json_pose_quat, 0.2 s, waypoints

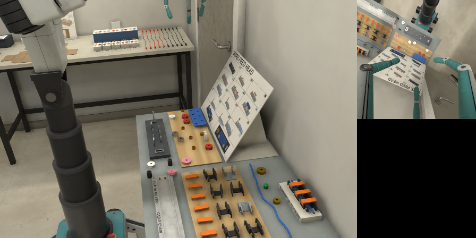R 476 95 449, 0 0 -100, 5 100 0, 109, tips 0 -60 200, 53 31 200, -53 31 200. Camera 279 -1098 715, 11 87 -49, 99 -15 -5
{"arm": {"position": [0.476, 0.095, 0.449], "rotation": [0.002, -0.024, -1.000, 0.001], "gripper": 0.109, "thumb": [0.000, -0.060, 0.200], "index": [0.053, 0.031, 0.200], "middle": [-0.053, 0.031, 0.200]}}

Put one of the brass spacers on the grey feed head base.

{"arm": {"position": [0.472, 0.094, 0.409], "rotation": [0.001, 0.000, -1.000, -0.001], "gripper": 0.090, "thumb": [0.000, -0.049, 0.200], "index": [0.043, 0.025, 0.200], "middle": [-0.043, 0.025, 0.200]}}
